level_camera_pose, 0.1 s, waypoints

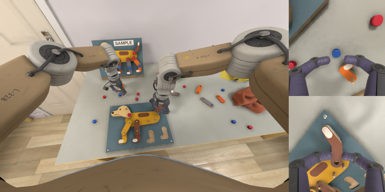R 83 507 271, 0 100 1, 75 0 -66, 18, tips 0 -17 129, 0 17 130. L -175 530 414, 0 100 0, -86 0 50, 27, tips 0 23 129, 0 -21 129. Base. Head 0 53. Camera 555, 0 81 59, 100 0 0
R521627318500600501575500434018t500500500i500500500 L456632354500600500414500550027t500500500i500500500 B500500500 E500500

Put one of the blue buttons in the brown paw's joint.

R521628318500600500576500434004t500511494i500482490 L457639353500600500414500552030t500501501i500497502 E501500
